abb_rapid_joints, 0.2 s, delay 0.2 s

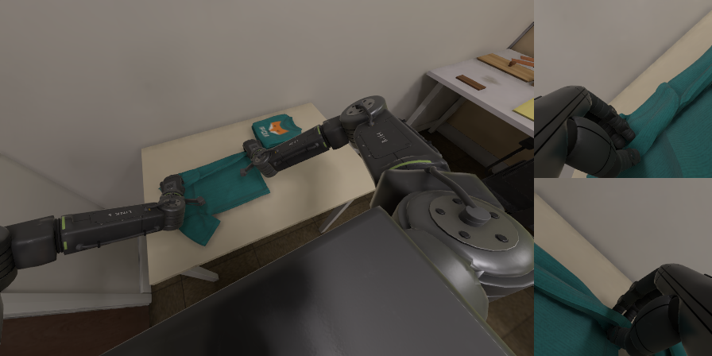R joints 73 39 -118 95 -8 -57 117, 595 -180 18, 43 -2 -90, 90 -3 43, 11, tips 12 31 103, 18 53 106, 3 56 105, -12 57 104, -25 57 93. L joints 76 30 -123 101 -6 -67 119, 556 101 22, 43 -1 -90, -90 3 -43, 10, tips 13 -30 104, 17 -52 107, 3 -53 106, -12 -55 103, -26 -57 94. Torso joints 693. Base. Camera 117 -31 599, 48 -24 -84, -44 -90 0
T_ROB_R: MoveAbsJ [73.5,39.1,-118.3,94.9,-7.9,-57.0,117.1], vmax, fine, tool0;
T_ROB_R: g_MoveTo 10.8;
T_ROB_R: Set_thumb [12.3,31.0,103.2];
T_ROB_R: Set_index [17.9,53.3,105.7];
T_ROB_R: Set_middle [3.1,55.5,105.4];
T_ROB_R: Set_ring [-11.6,56.6,104.0];
T_ROB_R: Set_little [-25.4,56.7,93.4];
T_ROB_L: MoveAbsJ [75.8,30.5,-123.0,101.5,-5.7,-67.3,119.2], vmax, fine, tool0;
T_ROB_L: g_MoveTo 9.6;
T_ROB_L: Set_thumb [12.8,-30.1,103.8];
T_ROB_L: Set_index [17.4,-52.0,106.5];
T_ROB_L: Set_middle [3.3,-52.6,106.2];
T_ROB_L: Set_ring [-12.3,-54.8,103.4];
T_ROB_L: Set_little [-25.6,-56.6,93.8];
Set_torso [692.8];
Set_base [0.0,0.0,0.0];

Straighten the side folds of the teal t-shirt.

T_ROB_R: MoveAbsJ [74.5,39.6,-118.3,96.1,-5.2,-56.7,115.3], vmax, fine, tool0;
T_ROB_R: g_MoveTo 53.3;
T_ROB_R: Set_thumb [13.7,1.1,102.8];
T_ROB_R: Set_index [17.3,67.4,104.9];
T_ROB_R: Set_middle [3.1,67.5,105.5];
T_ROB_R: Set_ring [-10.3,67.9,102.1];
T_ROB_R: Set_little [-23.6,69.7,92.0];
T_ROB_L: MoveAbsJ [76.6,31.0,-122.7,102.7,-3.7,-67.0,118.0], vmax, fine, tool0;
T_ROB_L: g_MoveTo 45.3;
T_ROB_L: Set_thumb [12.7,-10.0,104.8];
T_ROB_L: Set_index [17.4,-68.0,105.5];
T_ROB_L: Set_middle [3.3,-67.6,105.2];
T_ROB_L: Set_ring [-10.9,-67.9,101.9];
T_ROB_L: Set_little [-23.6,-69.3,92.3];
